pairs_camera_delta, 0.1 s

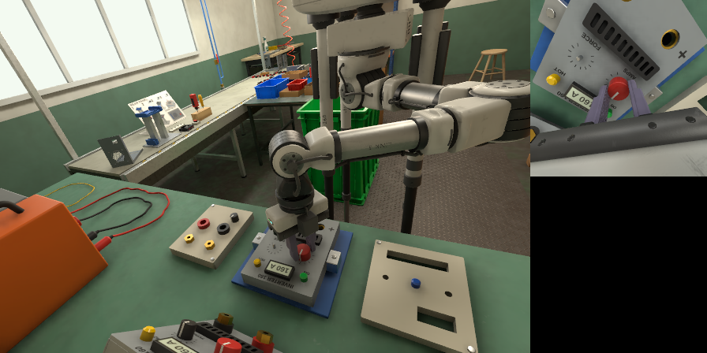R 78 152 526, 17 85 50, 88 -36 30, 31. Camera 468, -17 -85 -50

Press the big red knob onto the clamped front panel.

position x=+0 y=-1 z=+0 rotation rx=+0.1 ry=+0.4 rz=+0.3 grip=+11
